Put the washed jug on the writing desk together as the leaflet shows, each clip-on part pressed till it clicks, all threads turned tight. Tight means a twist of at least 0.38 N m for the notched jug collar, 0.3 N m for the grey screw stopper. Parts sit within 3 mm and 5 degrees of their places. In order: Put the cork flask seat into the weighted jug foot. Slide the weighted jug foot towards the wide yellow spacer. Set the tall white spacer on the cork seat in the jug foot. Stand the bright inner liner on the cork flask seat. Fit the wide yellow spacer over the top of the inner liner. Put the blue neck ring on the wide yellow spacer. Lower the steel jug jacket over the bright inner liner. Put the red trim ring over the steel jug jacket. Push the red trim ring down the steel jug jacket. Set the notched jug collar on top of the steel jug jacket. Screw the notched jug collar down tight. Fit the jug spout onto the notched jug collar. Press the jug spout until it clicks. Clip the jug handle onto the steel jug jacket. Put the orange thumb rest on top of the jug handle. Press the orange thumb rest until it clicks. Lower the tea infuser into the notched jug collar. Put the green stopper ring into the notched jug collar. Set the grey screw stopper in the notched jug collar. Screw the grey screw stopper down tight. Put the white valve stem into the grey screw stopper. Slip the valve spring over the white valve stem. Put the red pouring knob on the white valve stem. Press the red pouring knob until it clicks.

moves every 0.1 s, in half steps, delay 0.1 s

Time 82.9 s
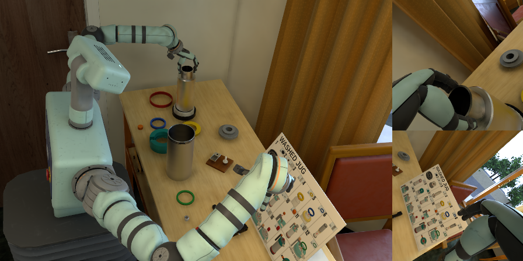C542 R572712425500600500569500573081t513490603i518589604m503590605e506705370 L515761636501600499405500469048t512492605i518431605m503431606e420716615

L498506498
L498506498
L498506498
L498506498
L498504498
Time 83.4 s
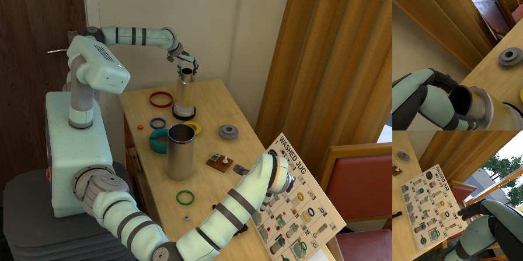C542 R572712425500600500569500573081t513490603i518589604m503590605e506705370 L515765636501600499405500469048t513492605i518431605m503432606e420717615

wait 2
L498498498t502478497i499515498m500508498
Lt500493500i500504500m500503500
Lt500501500i500499500m500499500
Lt500501500i500498500m500498500
Lt500501500i500498500m500498500
Lt500502500i500498500m500498500
Lt500506500i500494500m500494500
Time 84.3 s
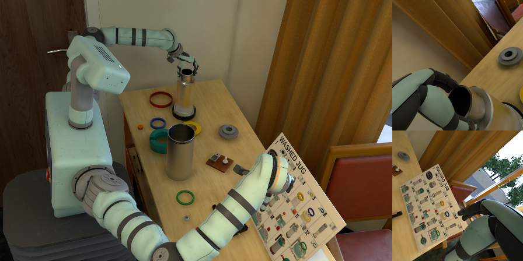C542 R572712425500600500569500573081t513490603i518589604m503590605e506705370 L515765636500600500405500469054t512495605i518429605m503429606e420717615

Lt500509500i500489500m500489500
Lt500512499i500487500m500485500
Lt500513497i500484497m500484498
Lt500515494i499484493m500483494
Lt499515492i499484490m500483491
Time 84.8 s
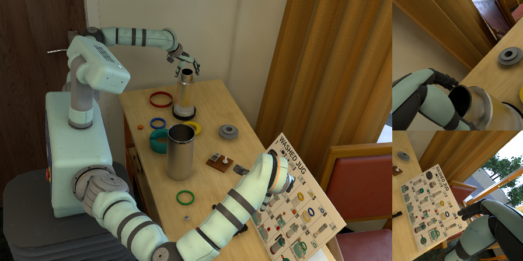C542 R572712425500600500569500573081t513490603i518589604m503590605e506705370 L515765636500600500405500469081t512512602i518408603m503408604e420717615

Lt498512493i500489492
Li500494495
Lt501503498
hold
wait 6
L498494498
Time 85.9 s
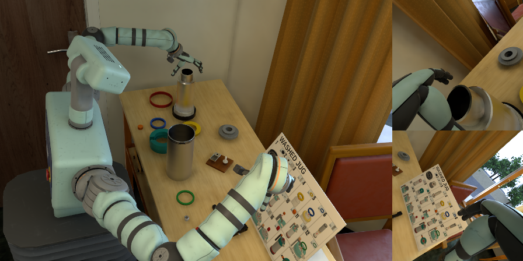C542 R572712425500600500569500573081t513490603i518589604m503590605e506705370 L515765636501600500405500469081t512524595i518397596m503397597e420717615

L498478498
L498462498
L499460496
L500472492500502500500
L504500477500504500500
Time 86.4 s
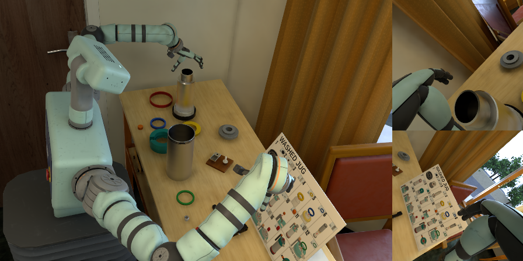C542 R572712425500600500569500573081t513490603i518589604m503590605e506705370 L515758635501600500405500469081t512524595i518397596m503397597e420715615

L506530460500508500500
L509552443500510500500
L511566433502510500500
L511574433504508499500e517530503
L512580438
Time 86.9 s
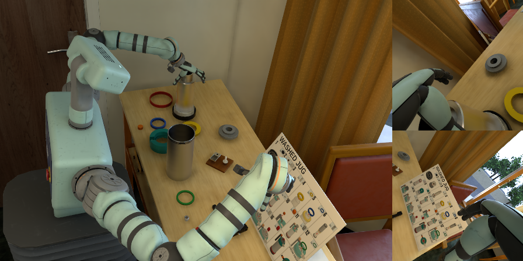C542 R572712425500600500569500573081t513490603i518589604m503590605e506705370 L518771622500600501403501476081t512524595i518397596m503397597e421719615

L513586444
L513590451502498500500
L511594461504494499500
L506596470504492499500
L504590479502492498500
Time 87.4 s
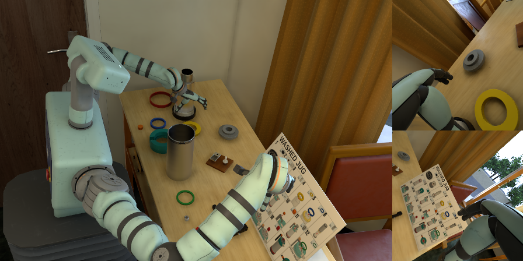C542 R572712425500600500569500573081t513490603i518589604m503590605e506705370 L521797609500600503403501474081t512524595i518397596m503397597e427733615

L502580487502492498500
L499560494502494500500
L498538498502496500500
L498516500
hold
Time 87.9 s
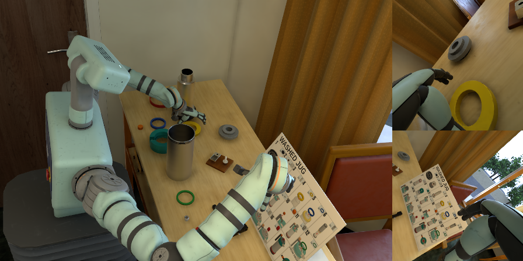C542 R572712425500600500569500573081t513490603i518589604m503590605e506705370 L522815606501600504405502469081t512524595i518397596m503397597e430747612

hold
L498498498i500501501
L498506500t500495503i500506504m501505503
L498512500
L498514500i500507504m500504503
L498514500498500500500i500506503m500504503
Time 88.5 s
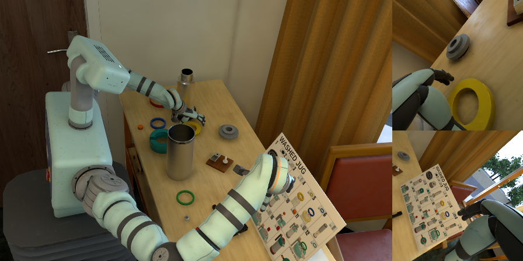C542 R572712424500600500569500573081t513490603i518589604m503590605e506705370 L522817607501600505405502469081t512520598i518402599m504401599e430750611

Li500505503m500504503
Lt500498501i500504503m500505503
Lt500497502i500504503m500505503
Lt500497502i500506503m500505503
Lt500496502i500506502m500505502
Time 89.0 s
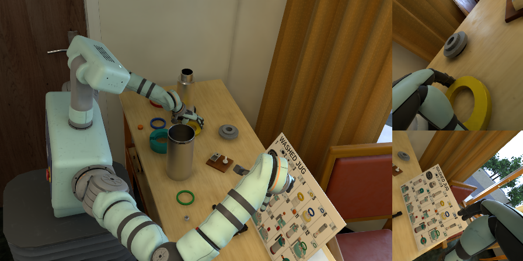C542 R572712424500600500569500573081t513490603i518589604m503590605e506705370 L522819607500600504405502469081t512518599i518408603m504406603e431750611

Lt500496502m500505501
Lt501496502m500505500
Lt501499500i500499499m500505500
Lm500506500
Lm500506501
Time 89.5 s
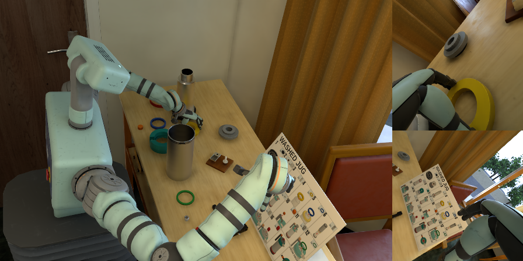C542 R572712424500600500569500573081t513490603i518589604m503590605e506705370 L522818607501600504405502469081t513516601i517414605m504414605e431750611

Lm500506500
Lm500501500
Lt499494502i500502500m500501500
Lt499488503i500505501m500503500
L498500500t500485504i500507502m500505500
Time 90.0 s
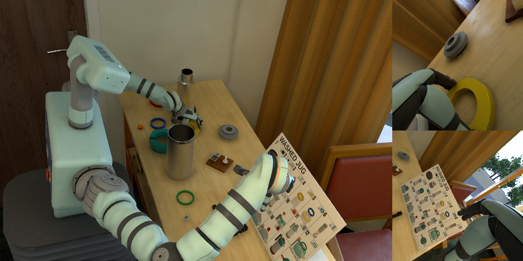C542 R572712424500600500569500573081t513490603i518589604m503590605e506705370 L522819607501600504405502469081t513516600i517415605m504418605e430750611

Lt500487503i500508502m500506500
L498500500t500489503i500509502
hold
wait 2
L498478500500498500500
L496454501
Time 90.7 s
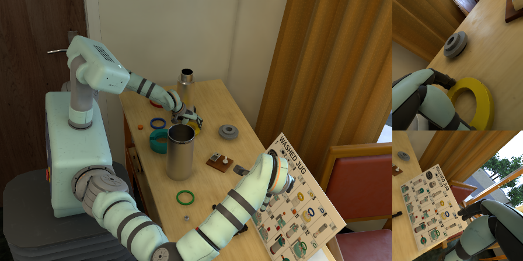C542 R572712424500600500569500573081t513490603i518589604m503590605e506705370 L522819607500600504405501469081t513513602i517415606m504417605e431750611

L498428498500496498500
L498408498500494500500
L496396499500494500500
L494388499500496500500
L494388501500496500500t498490502m500508501
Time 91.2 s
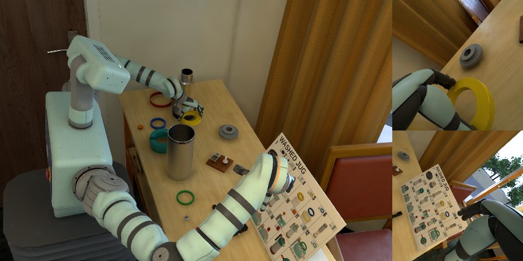C542 R572712425500600500569500573081t513490603i518589604m503590605e506705370 L521798607500600504406502465081t514513602i517415605m504417605e428738614

L492388502500496500500
L491390504
L490390510
L490398520498500500500
L493410534t499492501i500510502m500509500
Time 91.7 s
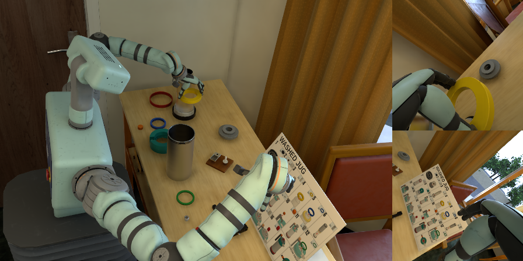C542 R572712424500600500569500573081t513490603i518589604m503590605e506705370 L519766609500600504407502462081t513512602i517414605m504416605e424719615

L492430553500502500500
L491454567500506500500
L490478584500506500500
L487496590500506500500
L485506576
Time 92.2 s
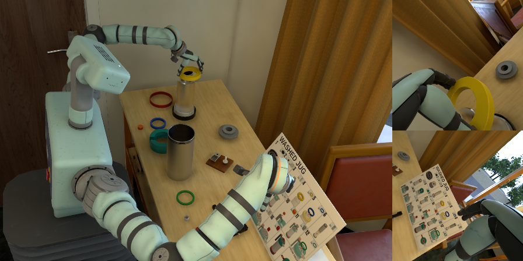C542 R572712424500600500569500573081t513490603i518589604m503590605e506705370 L518753624500600503406501465081t514512602i517415605m504416605e421714615

L487514556502504500500
L491518528t497492501
L496518509
L498510500
hold
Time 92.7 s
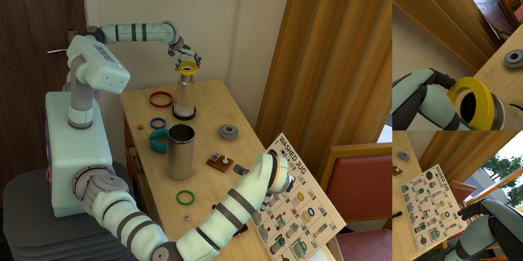C542 R572712425500600500569500573081t513490603i518589604m503590605e506705370 L515757637500600503405501468081t513512602i517415605m504416605e420716615

hold
L498498498
hold
L495498495507500495500
L490500490512500489500
L490502490510500490500t499493501
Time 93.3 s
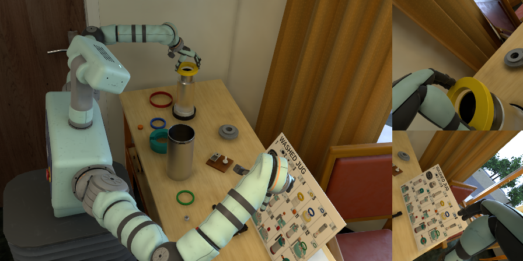C542 R572712425500600500569500573081t513490603i518589604m503590605e506705370 L515758637502600506405504468081t513512602i517415605m504416605e419716615

L495504495505500495500
L500504498
L504504501
L507502503
L502504502498500502500
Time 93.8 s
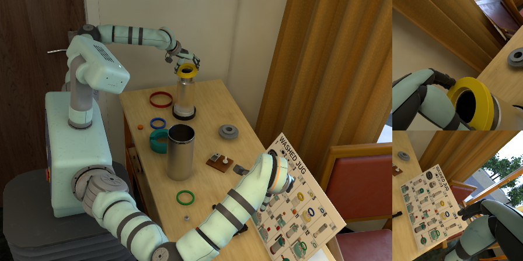C542 R572712425500600500569500572081t513490603i518589604m503590605e506705370 L515760636506599511405509469081t513512602i517415605m504417605e417715615

L498504498499500504500
L498506498498500509500
L498508498496500511500
L498508498498500509500
L500506498499500504500
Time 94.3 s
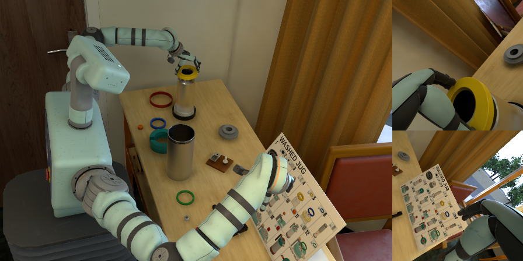C542 R572712425500600500569500572081t513490603i518589604m503590605e506705370 L515762636500600508405503469081t513512602i517415605m504417605e420717615

L498508498
L496508499
L496508501
L498508500
L500508498
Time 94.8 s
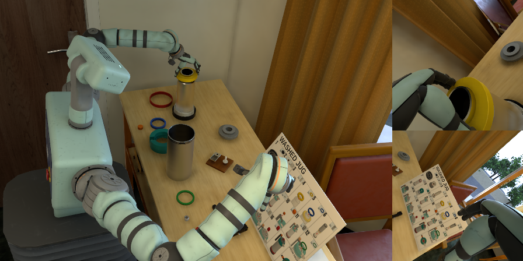C542 R572712425500600500569500573081t513490603i518589604m503590605e506705370 L515765636498600508405501469081t513512602i517415605m504417605e421719615

L500508498
L498508498i500510503
L496508499
L498506498
L498502500
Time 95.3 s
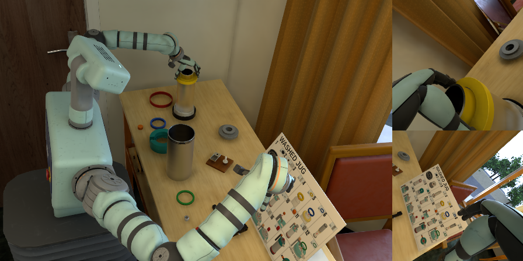C542 R572712425500600500569500573081t513490603i518589604m503590605e506705370 L515769636498600508405501469081t513512602i518414605m504417605e421720615

hold
hold
Lt500495501i500509502m500506500
L498498500t500499500i500502500m500502500
Lt500501500i500499500m500499500
Lt500501499i500498499m500498500
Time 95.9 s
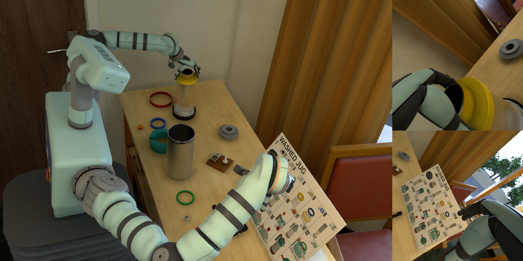C542 R572712424500600500569500573081t513490603i518589604m503590605e506705370 L515769636498600508405501469081t513513601i518414605m504416605e421720615

Lt500502499i500498499m500498500
L498494498t500502499i500498499m500498500
L498478498t500505497i500492496m500492498
L498462498t499506496i500491495m500488495
L498458498t500504498
L498460498t500501500
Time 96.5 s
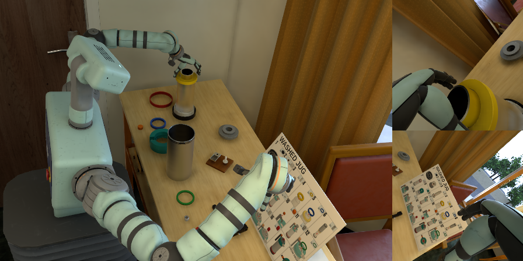C542 R572712425500600500569500573081t513490603i518589604m503590605e506705370 L515765636498600508405501469081t513519599i518406601m504408603e421719615

L498474498t502499501
Lt501499501i500499500
Lt499499500
Lt499500500
Lt499497501i500503502m500502502
L498496492500502500500t500493504i500506504m500508505
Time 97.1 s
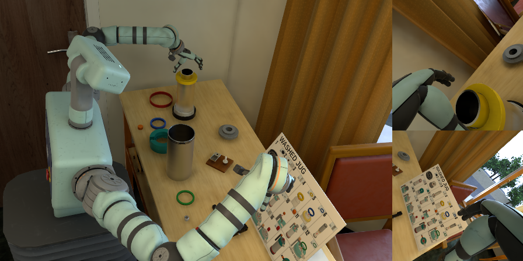C542 R572712425500600500569500573081t513490603i518589604m503590605e506705370 L515760636498600508405501469081t513519599i518402599m504402600e421717615

L498498480500504500500t500496503i500506504m500504503
L499500455500508500500t500497502i500507504m500505503
L499506433500512500500t500495502m500504501
L493518422500512500500t500493503i500505502m500503501
L482534420500508500500t500496501i500501500m500502500e489492498
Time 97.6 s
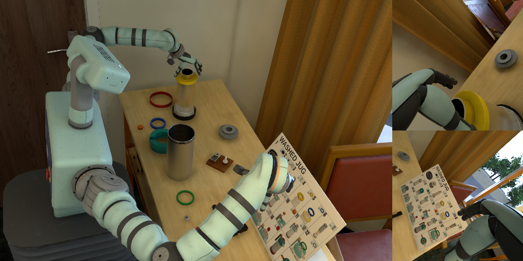C542 R572712425500600500569500572081t513490603i518589604m503590605e506705370 L515761625499600508403501475081t513512603i518412605m504410605e419716615

L468548433t500496501i500502500
L456558452498498498500t500501500i500498500
L444566473498492498500
L432574487498488500500m500500501
L429576500498486500500
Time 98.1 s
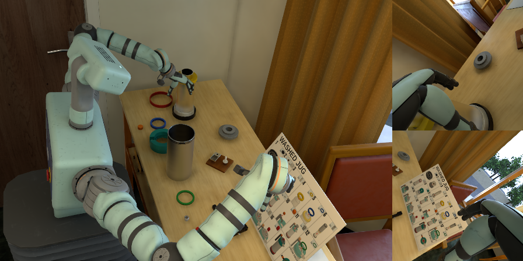C542 R572712424500600500569500573081t513490603i518589604m503590605e506706370 L506775611500600508403502475081t513509604i518414605m504411605e413712614

L430578508500482500500
L437582511500478500500
L447584513500474500500
L461582510500474500500
L475576507500478500500
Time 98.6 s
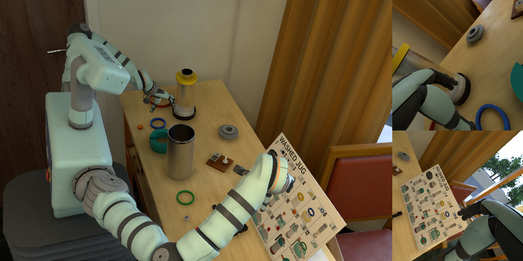C542 R572712424500600500569500573081t513490603i518589604m503590605e506706370 L489799613498600507410501457081t513510603i518412604m504411606e408713613

L486560503500486500500
L494540499502492500500
L498518498
hold
hold
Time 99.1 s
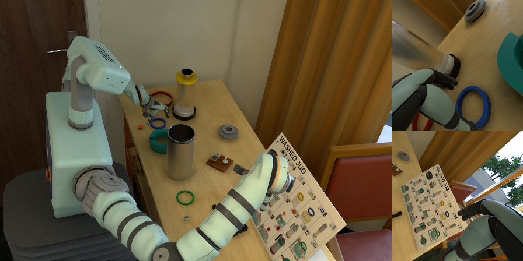C542 R572712425500600500569500573081t513490603i518589604m503590605e506706370 L485813614497600507416502446081t513510603i518412604m504411606e408727614

hold
hold
L500512500500500498500t500498500m500502499
L500524500t500497501i500502501m500504500
L500524500m500503500
L500518500
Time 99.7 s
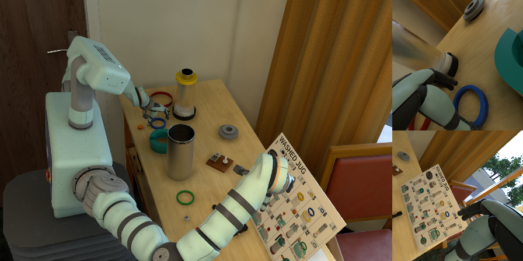C542 R572712425500600500569500573081t513490603i518589604m503590605e506706370 L486817614498600507416502446081t513508604i518412605m504413605e408731614

L498508498
L498500498i500501500
hold
hold
hold
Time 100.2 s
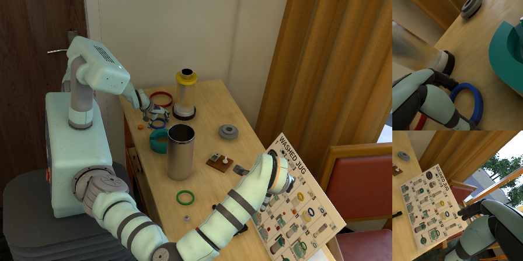C542 R572712424500600500569500573081t513490603i518589604m503590605e506706370 L486819614498600507416502446080t512507604i518415605m504414605e408732614

L498500500498500500500t500495500i500506500m500505500
L496500501
Lt500495500i500505500
Lt500494500i500505500m500505500
Lt500493500i500506500m500505500
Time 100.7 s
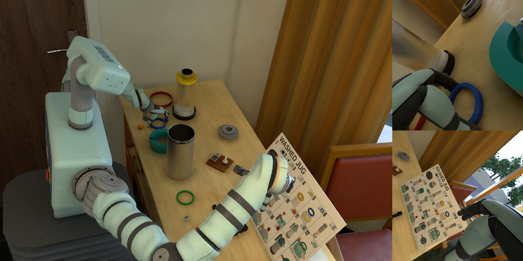C542 R572712424500600500569500573081t513490603i518589604m503590605e506706370 L486819614498600506416502446073t512505604i518420605m504417605e408732614

Lt500493500m500505500
Lt501497500i500501500m500505500
Lm500505500
L498498502t501494501i500504501m500501500
L498492502t501489501i500507501m500502500
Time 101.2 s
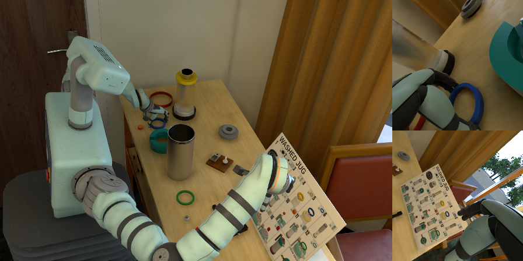C542 R572712424500600500569500573081t513490603i518589604m503590605e507706370 L486819614498600506416501446067t512502604i518422605m504422605e408732614

L500486500t500485501i500510500m500503500
L500482498i500509500
L498486498m500504500
hold
hold
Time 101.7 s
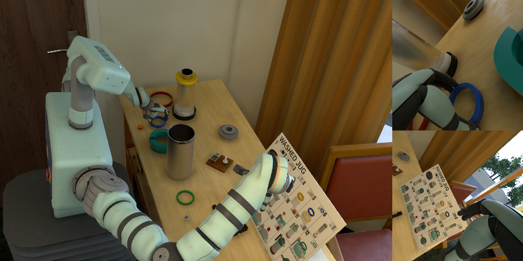C542 R572712425500600500569500572081t513490603i518589604m503590605e506706370 L486816614498600506416502446065t512500604i518423605m503422605e408729614

hold
Rt500499500i500501500
Rt500494498i500507497m500504498
Rt499487493i500515492m500511494
Rt500483488i500518487m500517489
Rt499485488i500515488m500517488
Rm500511491
Rt501496496
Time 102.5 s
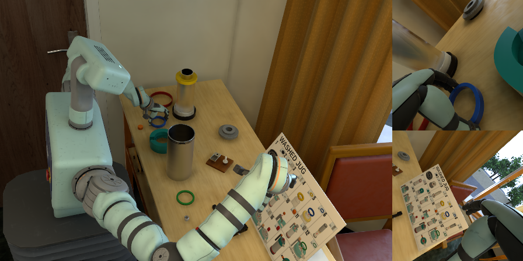C542 R572712425500600500569500573081t512473593i518606594m503605596e506706370 L486816614498600506416502446065t512500604i518423605m503422605e408729614

Rt501498498
hold
R495500505t500501501i500499500 L500492498
R491504514500498500500t500510507i500492505m500496502 L502482498500502500500
R482510534500496500500t500502502i500498502m500498502 L507464496500506500500
